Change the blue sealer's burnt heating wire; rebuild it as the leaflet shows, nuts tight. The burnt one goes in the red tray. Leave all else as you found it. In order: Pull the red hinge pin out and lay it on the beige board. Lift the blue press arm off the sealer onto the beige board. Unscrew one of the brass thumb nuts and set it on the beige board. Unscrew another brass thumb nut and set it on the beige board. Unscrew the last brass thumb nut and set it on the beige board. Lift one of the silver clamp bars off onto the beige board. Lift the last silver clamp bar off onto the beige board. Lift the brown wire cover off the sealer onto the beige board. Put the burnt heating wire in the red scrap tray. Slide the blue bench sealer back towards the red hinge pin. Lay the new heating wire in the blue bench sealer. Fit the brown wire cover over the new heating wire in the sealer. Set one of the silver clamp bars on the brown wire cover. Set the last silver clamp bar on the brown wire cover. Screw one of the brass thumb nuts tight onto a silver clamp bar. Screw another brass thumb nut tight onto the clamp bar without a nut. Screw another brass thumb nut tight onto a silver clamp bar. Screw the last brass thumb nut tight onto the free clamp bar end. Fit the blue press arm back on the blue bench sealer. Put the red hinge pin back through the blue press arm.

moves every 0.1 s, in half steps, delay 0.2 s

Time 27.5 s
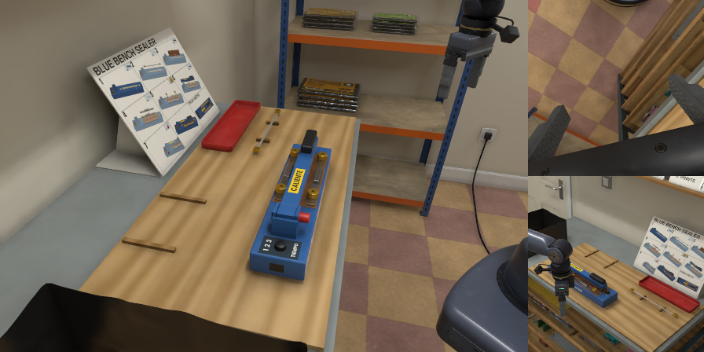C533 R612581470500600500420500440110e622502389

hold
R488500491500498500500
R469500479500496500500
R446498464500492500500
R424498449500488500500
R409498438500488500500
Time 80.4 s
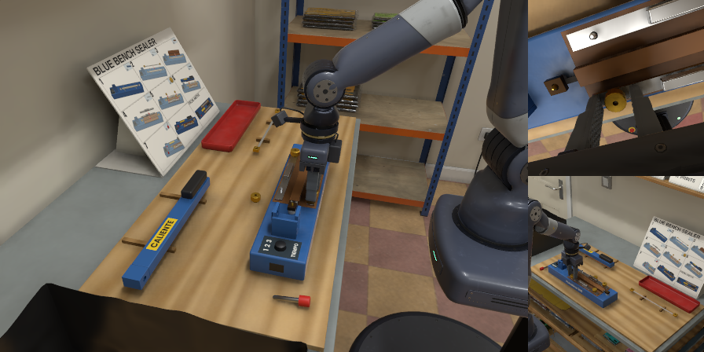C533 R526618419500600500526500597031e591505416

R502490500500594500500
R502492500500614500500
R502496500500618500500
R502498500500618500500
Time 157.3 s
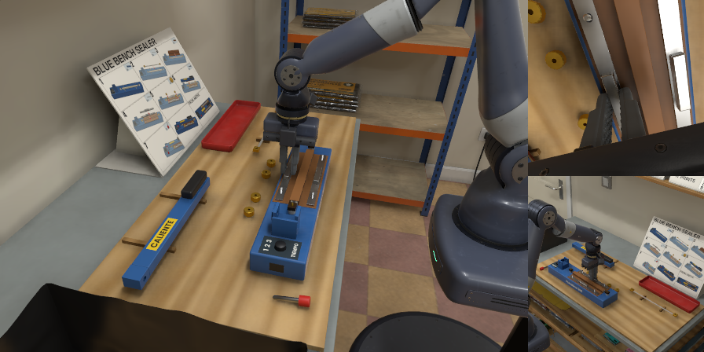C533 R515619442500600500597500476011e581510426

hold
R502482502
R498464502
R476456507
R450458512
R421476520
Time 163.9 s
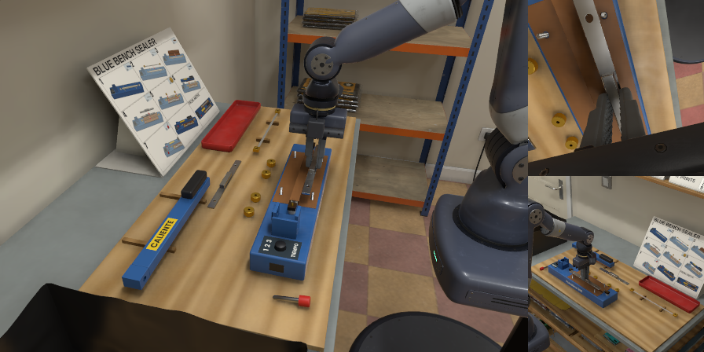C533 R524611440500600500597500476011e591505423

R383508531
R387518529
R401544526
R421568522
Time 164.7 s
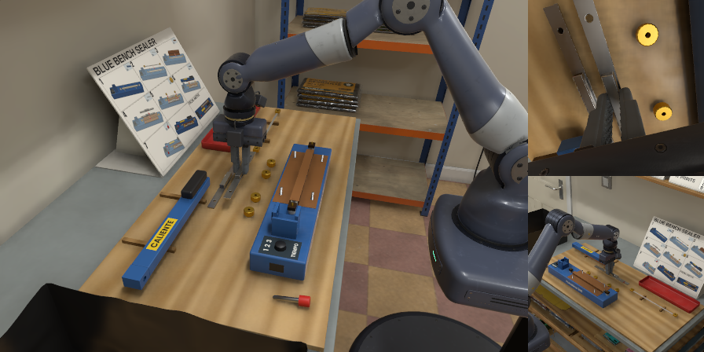C533 R487627450501600500597499476011e559528431

R502516500
hold
hold
R502502500500500500513
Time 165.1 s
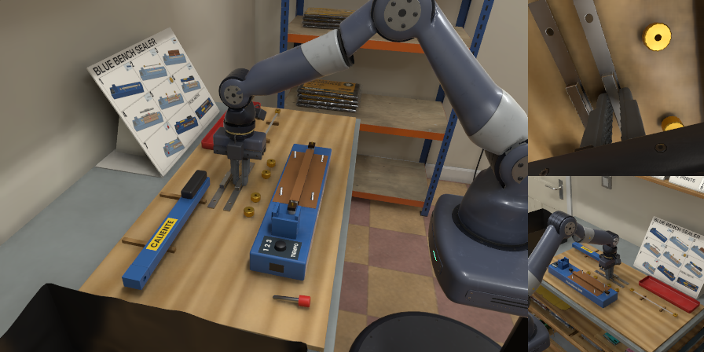C533 R487632450500600500597500476011e557530432

R502500500
hold
hold
hold
hold
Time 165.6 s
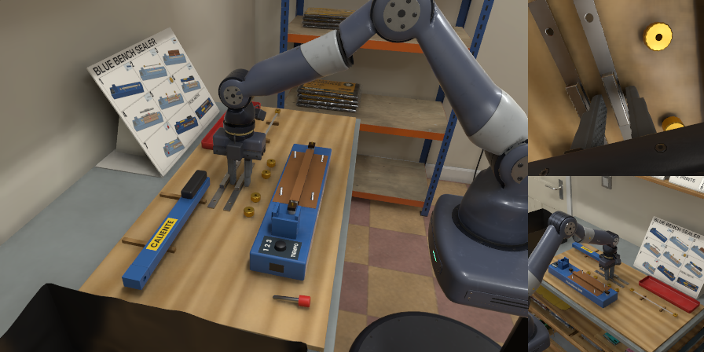C533 R487632450500600500597500476024e557530431

hold
R504478500
R504456500500500500510
R510430500
R520416497
R544414490
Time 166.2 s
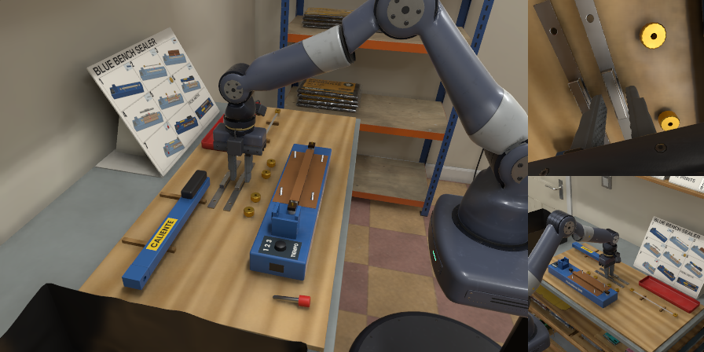C533 R488626450500600500597500476032e560526431

R569428483
R587446478
R597462478
R597474478
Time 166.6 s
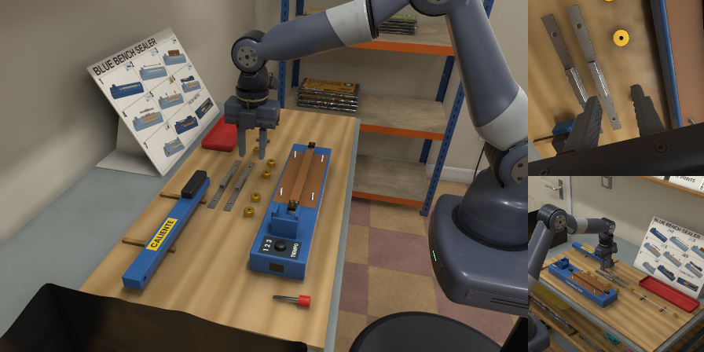C533 R499609447500600500597500476034e575514427

R585478480
R567484485
R548488490
R524494495
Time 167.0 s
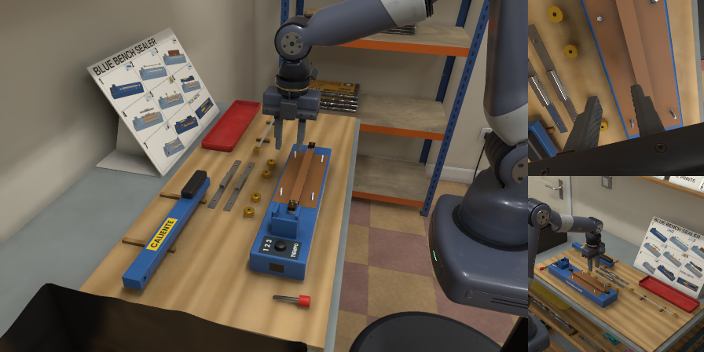C533 R518603442500600500597500476034e592505423

hold
hold
hold
hold
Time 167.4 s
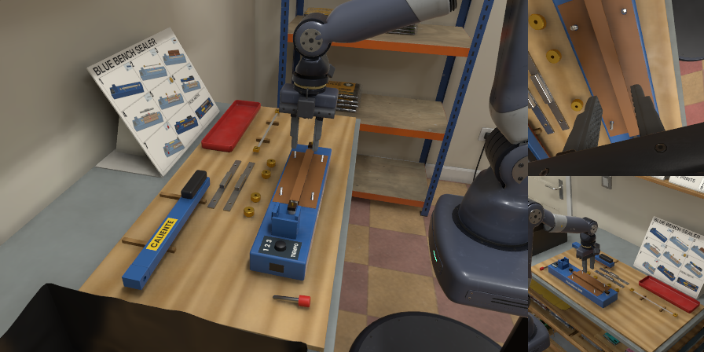C533 R523602441500600500597500476034e594504422

R502524500
R502550500
R504564500
R504564500
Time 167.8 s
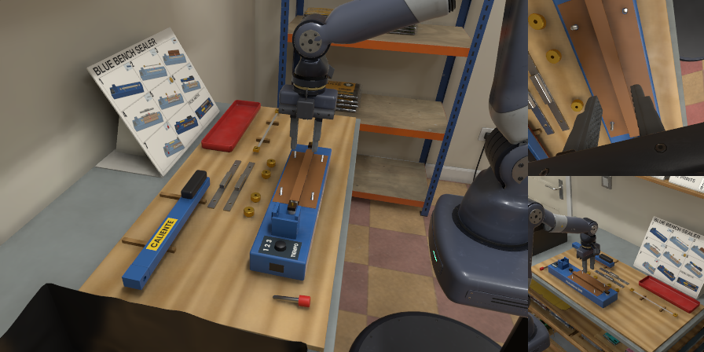C533 R523606441500600500597500476034e592505423

R504552500
R502534500
R502516500
hold
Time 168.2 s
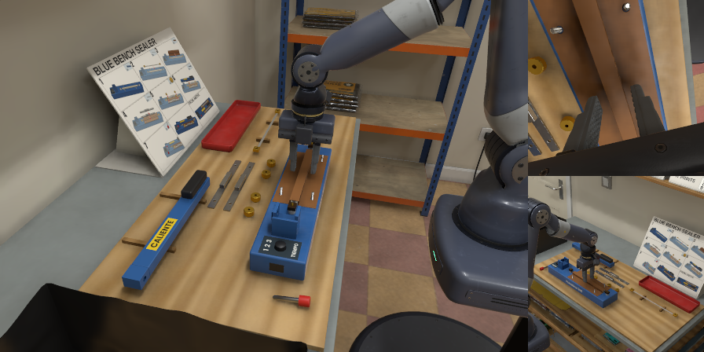C533 R523619440500600500597500476034e586508424

hold
R500498500500500500475
hold
hold
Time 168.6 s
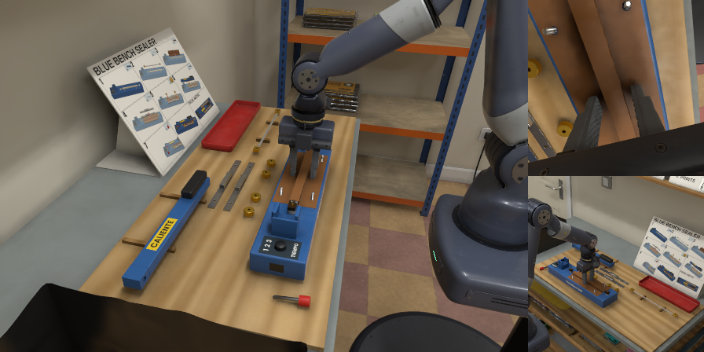C533 R523620440500600500597500476032e586508424

R502500502
hold
hold
hold
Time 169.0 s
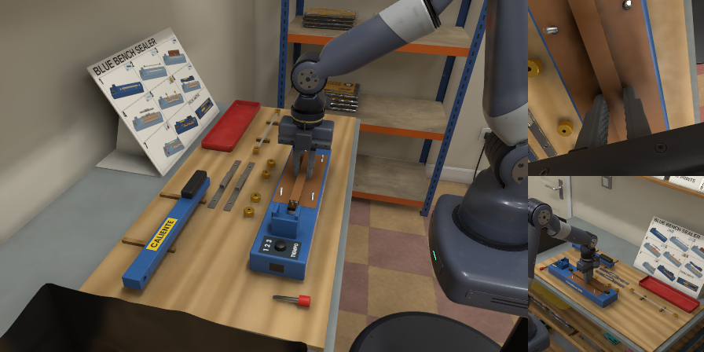C533 R523620440500600500597500476018e586508424

hold
R502482500
R502464504
R505454524
R510456550
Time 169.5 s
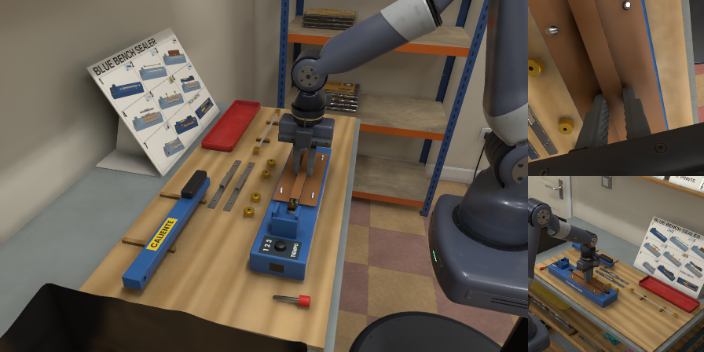C533 R523616441500600500597500476018e588507424

R514472579
R517490601
R519498611
R521498613
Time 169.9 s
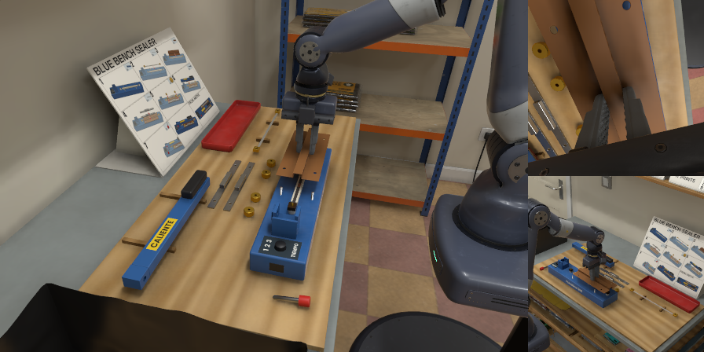C533 R526610460500600500597500476018e591506429

R521500611
R519500609
R519500611
R519504609
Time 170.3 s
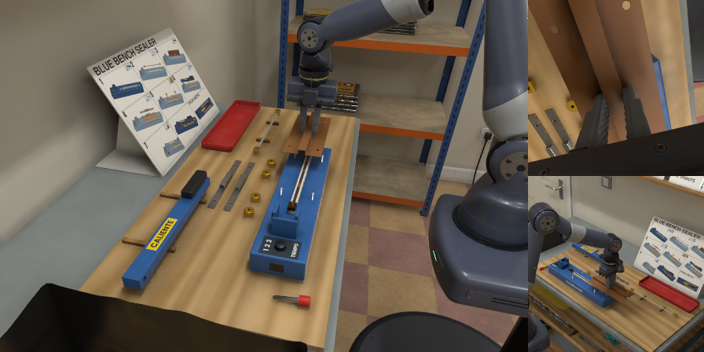C533 R530610484500600499597500476018e589509439

R519514607
R519528601
R516554581
R511574556
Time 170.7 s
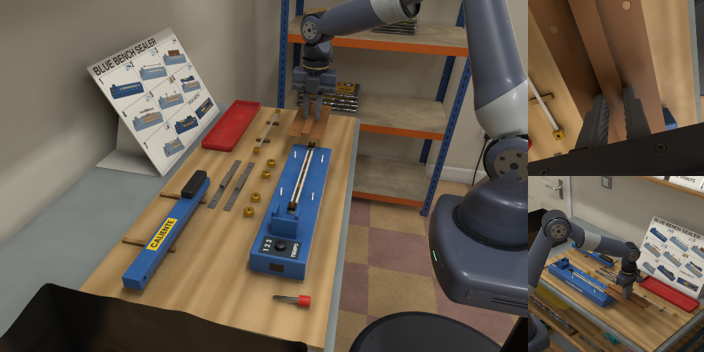C533 R534614505500600499597499476018e586516452

R505574528
R502562508
R500544500
R500530498
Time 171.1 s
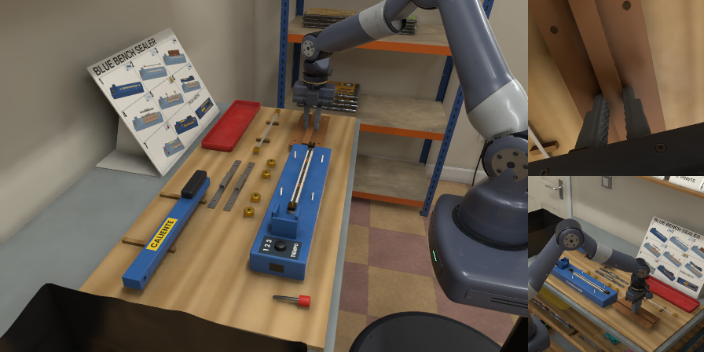C533 R536629512501600500597499476018e582523460

R502514498
R502504498
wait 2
R502502498500500500516
R502500498
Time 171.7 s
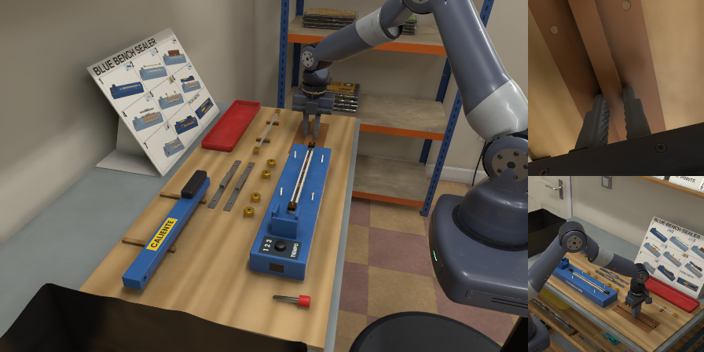C533 R536632513500600500597500476018e581524462

hold
hold
hold
hold
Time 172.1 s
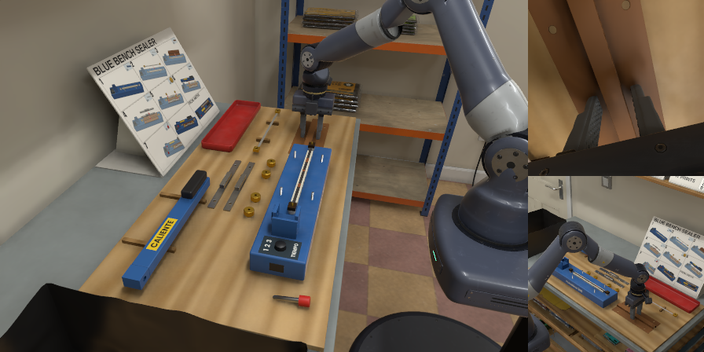C533 R536633512500600500597500476034e581524462

hold
R500476500
R500450498500500500497
R499424488
R497410474
R489422444
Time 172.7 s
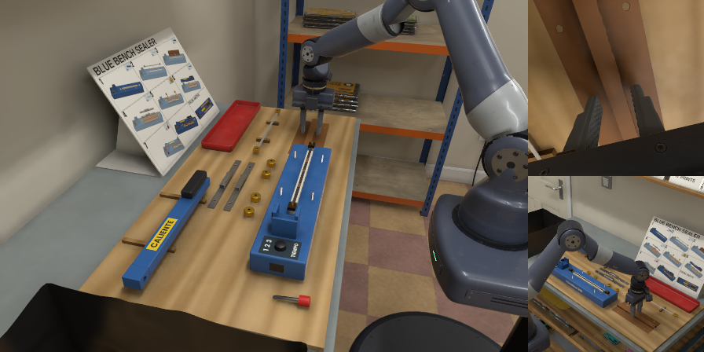C533 R535625512500600500597500476031e583520458

R484444413
R481468395
R479484389
R479492387
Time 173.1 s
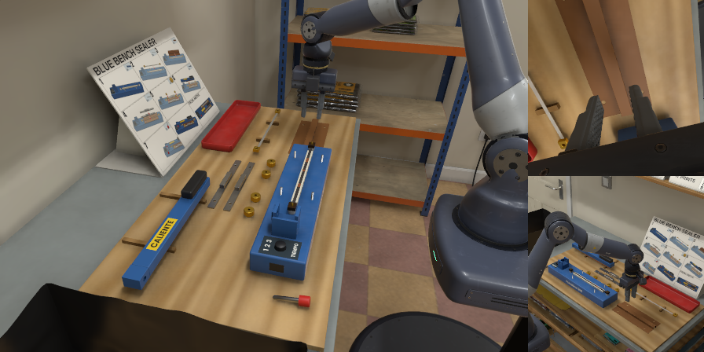C533 R533610498500600500597500476031e588512445

R479494387
R479494387
R479494389
R481494387
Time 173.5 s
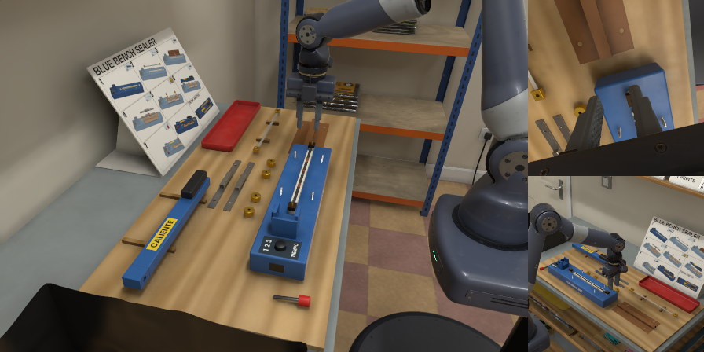C533 R527609470501600501597500476031e590508434

R481492389
R479492389
R479494389
R479494387
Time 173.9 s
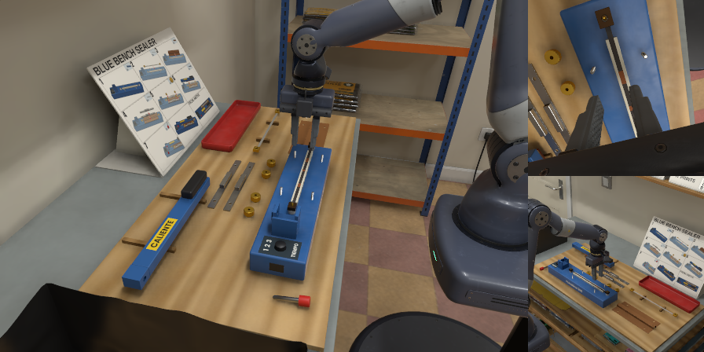C533 R522607445500600501597500476031e591506424

R479494389
R479494395
R482494403
R487496427
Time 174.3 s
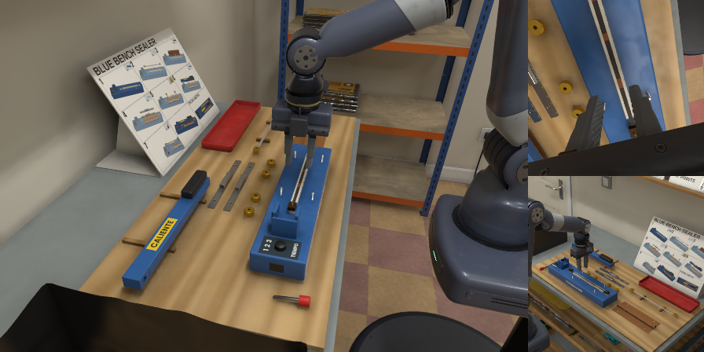C533 R518606424500600501597500476031e590506417

R490496450
R495498476
hold
hold
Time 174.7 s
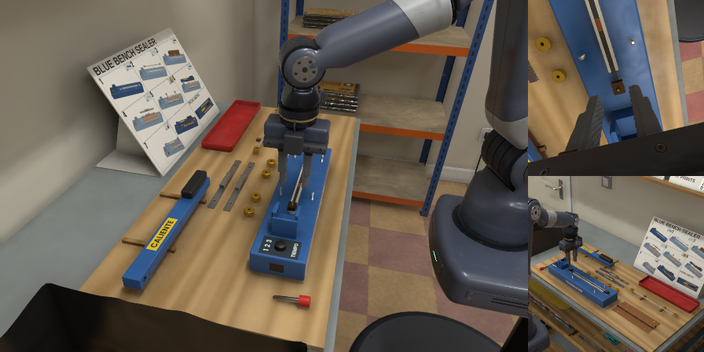C533 R514605409500600500597500476031e588506413

hold
hold
R502518500
R502536500
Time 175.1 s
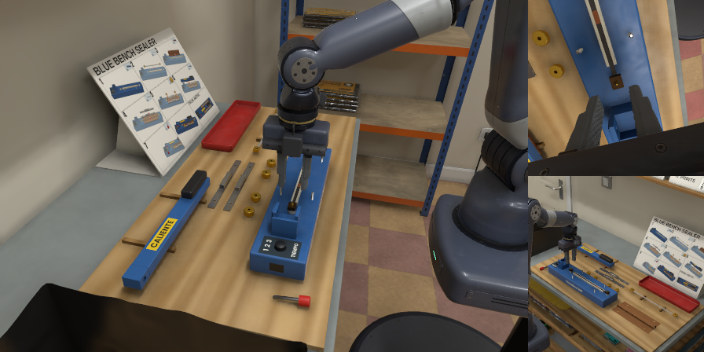C533 R514606409500600500597500476031e588506413

R502544500
R502542500
R504534500
R504526502
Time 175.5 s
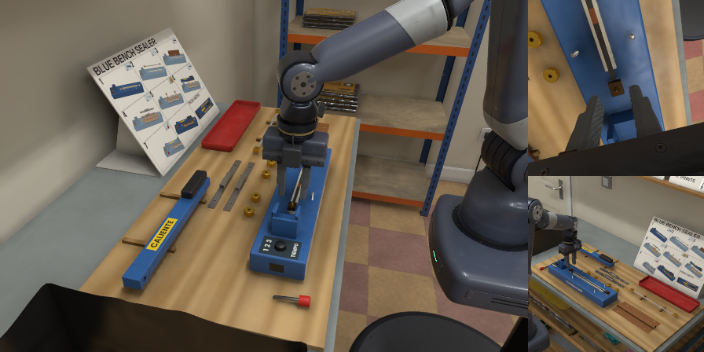C533 R514613408500600500597500476031e584508413

R502512502
hold
hold
R502500500500500500476
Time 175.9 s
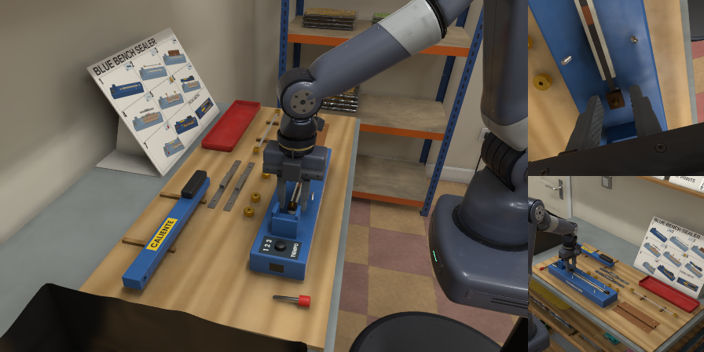C533 R515618408500600500597500476031e582509412

hold
hold
R500498502
hold
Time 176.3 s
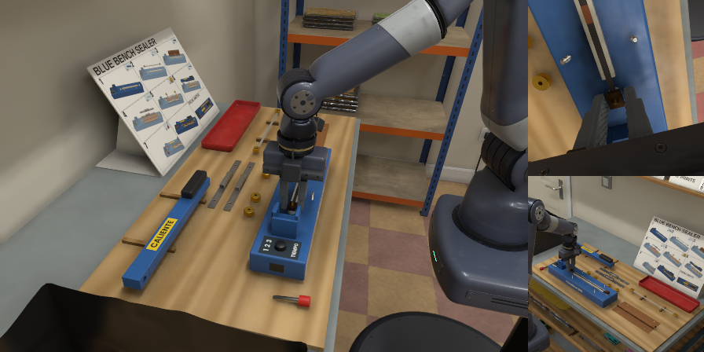C533 R515618408500600500597500476016e582509412

hold
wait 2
R502480502
R500462506
R489460529500500502500
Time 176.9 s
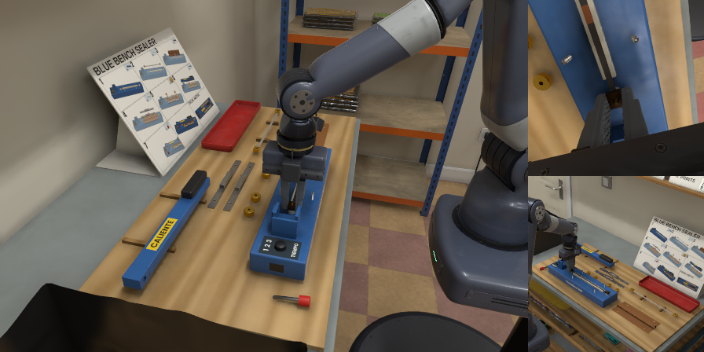C533 R514618408501600500597499476015e583509413

R475468557
R462482594504498500500
R457496618506498502500
R453502622
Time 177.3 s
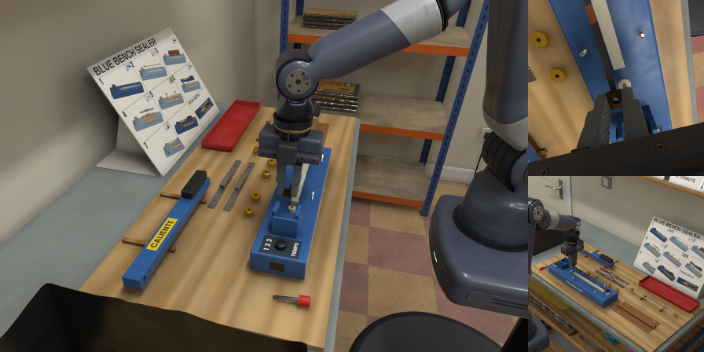C533 R510610414499600497597500474016e582509416

R449502616
R451502618506494502500
R453502620
R455502620504496502500
